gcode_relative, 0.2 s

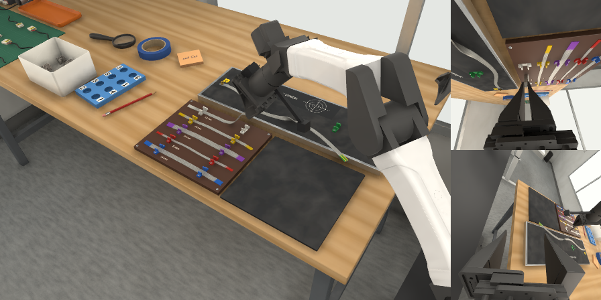R 231 -108 939, 30 80 -52, 87 0 50, 75. L 622 79 874, 65 4 -76, -6 100 0, 7. Camera 165 659 1498, 49 -51 -71, -76 -64 -7

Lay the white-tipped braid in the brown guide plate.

T1 G91 G1 X0.0 Y0.1 Z0.0
T2 G91 G1 X-7.9 Y-0.2 Z-10.3 A0.2 B0.5 C0.1 S7.1
